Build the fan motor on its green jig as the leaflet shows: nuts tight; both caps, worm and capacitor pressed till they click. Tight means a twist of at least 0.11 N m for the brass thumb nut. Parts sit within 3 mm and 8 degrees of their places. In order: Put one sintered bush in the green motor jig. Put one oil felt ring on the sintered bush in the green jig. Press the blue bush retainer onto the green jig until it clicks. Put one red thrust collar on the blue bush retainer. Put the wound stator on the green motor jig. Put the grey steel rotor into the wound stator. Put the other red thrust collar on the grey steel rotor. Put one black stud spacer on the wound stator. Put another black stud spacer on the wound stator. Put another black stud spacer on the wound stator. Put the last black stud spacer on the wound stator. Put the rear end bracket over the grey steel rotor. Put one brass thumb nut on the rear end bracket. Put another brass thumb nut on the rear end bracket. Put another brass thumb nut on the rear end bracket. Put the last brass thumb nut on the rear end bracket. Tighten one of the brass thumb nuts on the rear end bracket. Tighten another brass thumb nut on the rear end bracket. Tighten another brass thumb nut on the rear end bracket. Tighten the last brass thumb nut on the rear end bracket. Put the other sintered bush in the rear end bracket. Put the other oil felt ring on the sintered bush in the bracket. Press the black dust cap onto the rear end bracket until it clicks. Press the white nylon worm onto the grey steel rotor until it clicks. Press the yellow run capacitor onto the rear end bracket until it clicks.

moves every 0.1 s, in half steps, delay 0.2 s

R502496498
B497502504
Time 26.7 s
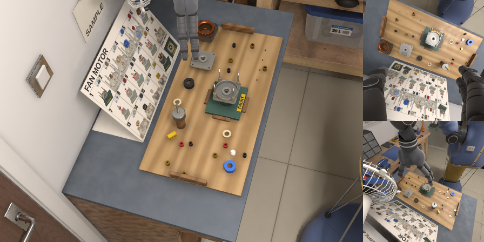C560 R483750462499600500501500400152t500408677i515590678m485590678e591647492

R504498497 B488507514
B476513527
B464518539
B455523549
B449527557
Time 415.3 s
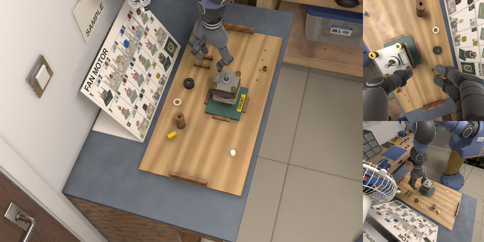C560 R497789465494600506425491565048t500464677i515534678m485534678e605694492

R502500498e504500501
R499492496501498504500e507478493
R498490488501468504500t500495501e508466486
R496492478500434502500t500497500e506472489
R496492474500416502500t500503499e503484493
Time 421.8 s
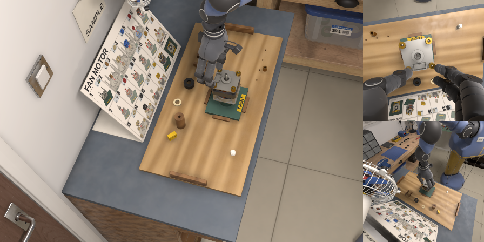C560 R497790452494600494435492425048t500464676i515534678m485534678e606688489

R493510528498604502500e497540521
R499508529499606504500e499536518
R503510530501606504500
R511510527501602504500e502522512
R514510524501596504500t500493503e503512508
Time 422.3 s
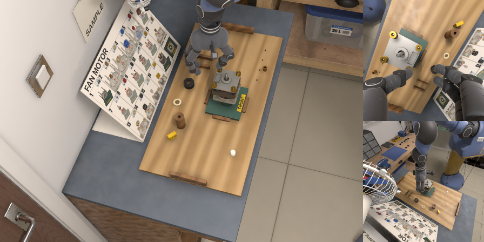C560 R495790460491600501401491510048t500464676i515534678m485534678e605694492

R513510518501578504500
R508510509500542502500
hold
hold
R502510498503502504500
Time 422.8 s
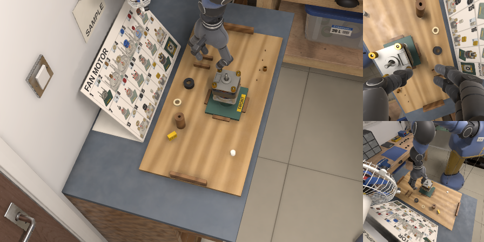C560 R497790465494600505425492566048t500464677i515534678m485534678e605694492

hold
R504506497
R504496497e506492499
R501490492503486504500t500493501e508466486
R497490482503452504500e507462485
R494492477501426504500e504476489
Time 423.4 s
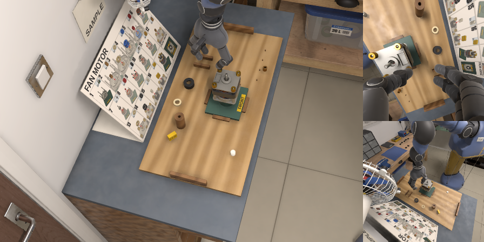C560 R496789465493600505424492565050t500462678i515534678m485534678e606690490

R496494474498412502500t500504499
R497496472498402500500t500506499
R501496469500398502500
R509496468500396502500t500503499
R515496469500396500500e502476486
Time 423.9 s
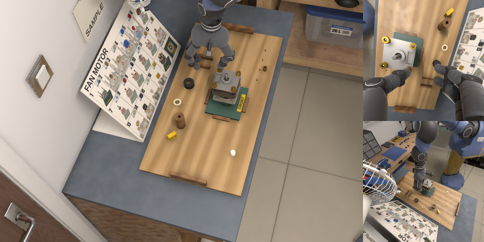C560 R495789458491600500401491496050t500462677i515534678m485534678e608683487

R522496474498396500500e501470482
R524496476498396500500
R528496483498402500500
R528498487500410500500
R527496493500412500500e497484484
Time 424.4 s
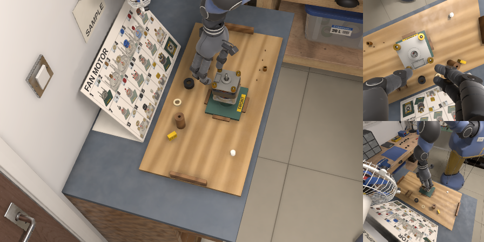C560 R499789451494600492446490416048t500464677i515534678m485534678e609674483

R530496497500408500500
R533496500500404500500
R531496505500402500500
R530496511500402500500
R527496516500400498500e487450447
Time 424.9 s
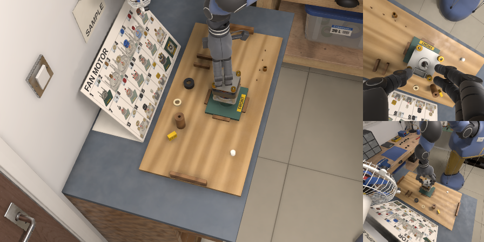C560 R506789450501600491528491404048t500464677i515534678m485534678e611665476

R522496523500400500500e484450442
R519496525500400500500
R515496526500400500500
R509496529500400500500
R505496530500400502500
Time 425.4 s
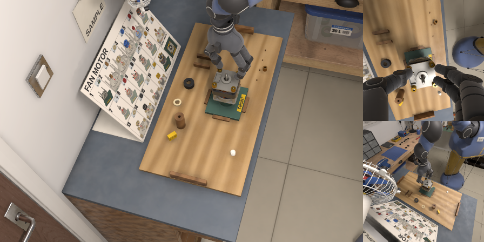C560 R512789456509600496593491465048t500464677i515534678m485534678e608652460

R499498529500398502500
R493496528500396502500
R486496527500394500500
R482496523500394500500
R479496518500396502500
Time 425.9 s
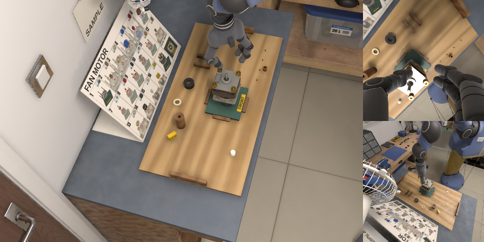C560 R511789464507600505583491555048t500464677i515534678m485534678e604643445

R476496512500398502500e482498479
R475496506500398502500e488506500
R474496502500398502500e489510508
R473496498500406502500e489510506
R485496496500444500500
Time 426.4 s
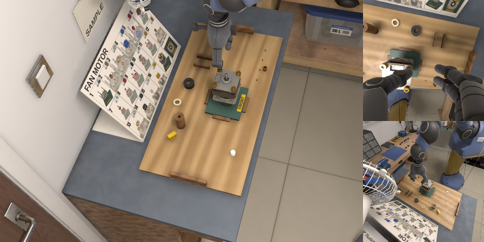C560 R504789468500600509503491600048t500464677i515534678m485534678e600641438

R497496496500480500500
hold
hold
R504508499e492518524
R504518499500506502500e493528542
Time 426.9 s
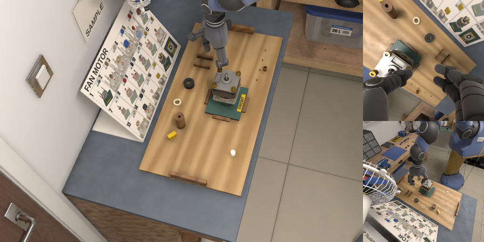C560 R501789467497600509468490594048t500464677i515534678m485534678e600641438

R514514500500540502500e501534555
R525510502500576500500
R531508501500596500500
R532508495502606500500
R532508488504610497500t500498502
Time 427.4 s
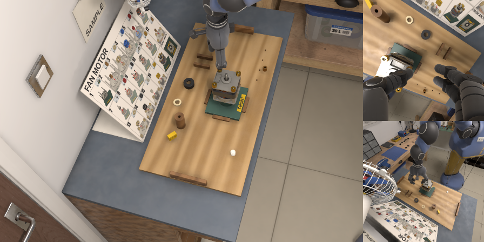C560 R504790468500600508504492600046t500465676i515534678m485534678e604646450

R529508483504608497500t500497502
R527508479504606497500
R522508476504604497500t500496502
R518508473501604496500
R511508470501604494500t500495502
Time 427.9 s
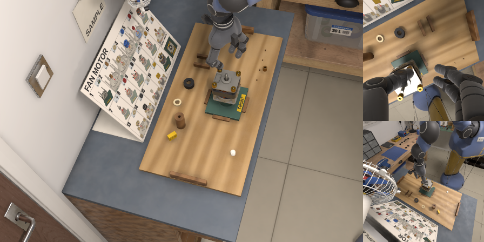C560 R511790463505600504584493553046t500466676i515534678m485534678e609654463

R507508470501602494500
R501508469501600494500t500494502
R497508472499592496500
R494508475497586496500t500494502
R490508477497586496500e486536523
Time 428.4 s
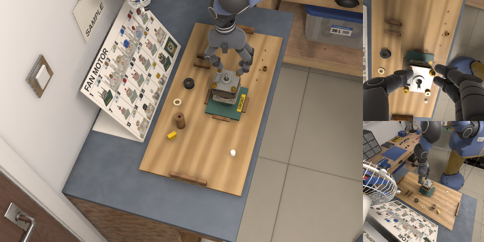C560 R512790456506600497593493465046t500466676i515534678m485534678e611665476

R484510480497592496500t500494502e483536521
R480510481497596496500t500493502
R477510486495598497500
R474510492496600499500
R473510497496600499500t500493501
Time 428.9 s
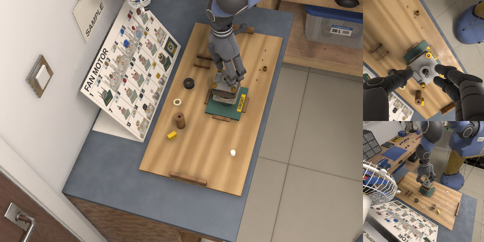C560 R507790451502600493538493408047t500465677i515534678m485534678e609675482

R474510500496602501500
R475510506496602501500
R476510512494602501500
R479510518496604503500
R484510523496606503500e498548525
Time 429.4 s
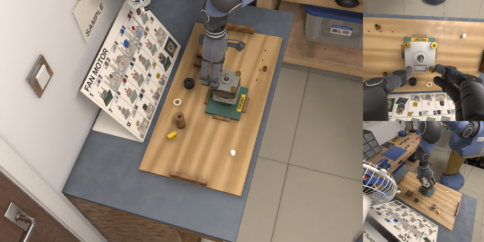C560 R499790451495600494449492414048t500464676i515534678m485534678e607686489

R488510526496606503500
R493510528498606502500
R499510529499606504500
R505510528499606504500t500494502
R511510527501602504500e502520512
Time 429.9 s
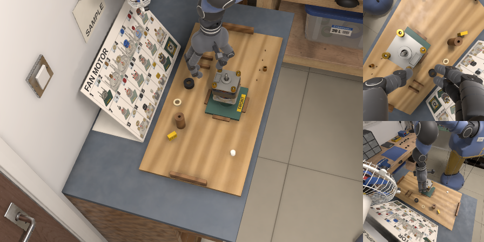C560 R495790458492600500401492492048t500464676i515534678m485534678e605693492

R512510524501598504500e501510506
R513510516501576504500e503512508
R507510507501538504500e501516508
Re499514506
Rt500493503
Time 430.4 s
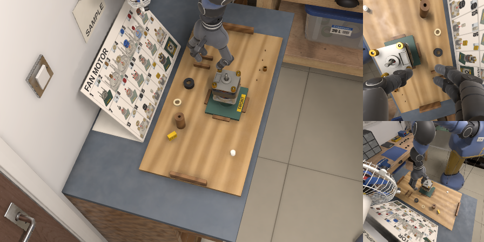C560 R497790465493600505424492565047t500465676i515534678m485534678e606694492

hold
R502504498
R502496498e504492497
R499492492503484504500t500493501e506466485
R495492483503450504500e506464485
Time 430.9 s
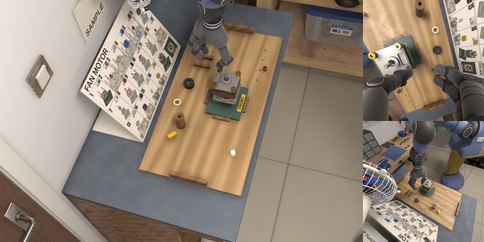C560 R497790465493600505425492566049t500463678i515534678m485534678e606693492

R494494475500424502500e505478491
R495494472498410502500t500502499e503488495
R499496472498402502500t500505499
R503494471500396502500t500505499
R509496468500396500500
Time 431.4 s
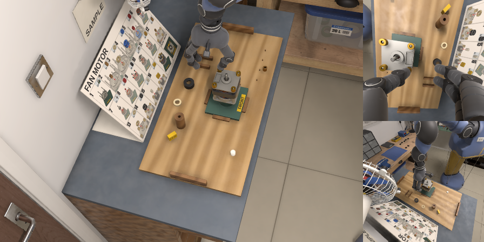C560 R495789459490600500401490504052t500460678i515534678m485534678e608684488

R515496469500396500500t500502499
R522496474498396500500e503472483
R525496478498396500500
R528496483500402500500
R528496487500410500500e499480484
